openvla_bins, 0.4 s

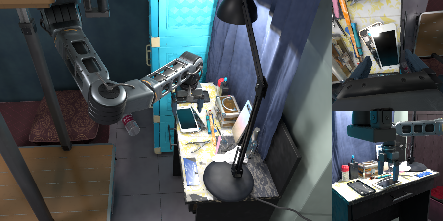R 83 -2 1200, -1 73 68, -98 11 -13, 94. Camera 864, 1 -73 -68

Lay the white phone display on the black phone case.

128 133 132 128 129 127 212
